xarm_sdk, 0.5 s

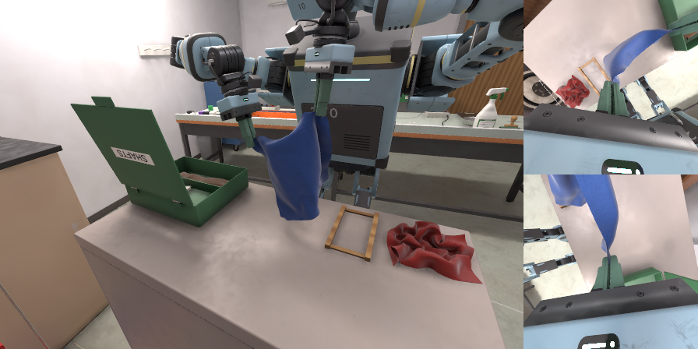R 433 -152 222, 8 32 -94, 99 -12 4, 2. L 424 22 313, 9 -6 -99, -72 -69 -2, 3. Base. Camera 943 169 420, -78 -45 -44, -48 88 -5
right.set_servo_cartesian([433.2, -152.3, 221.5, 177.6, -19.2, 83.7])
right.set_gripper_position(15)
left.set_servo_cartesian([423.8, 22.2, 313.2, -178.6, -6.4, -46.4])
left.set_gripper_position(20)
base.move(0.0, 0.0, 0.0)

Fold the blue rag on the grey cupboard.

right.set_servo_cartesian([419.7, -167.0, 245.1, 178.6, -11.4, 85.8])
left.set_servo_cartesian([413.5, 22.6, 299.3, -178.6, -3.9, -64.8])
left.set_gripper_position(40)
base.move(0.0, -0.1, 0.0)
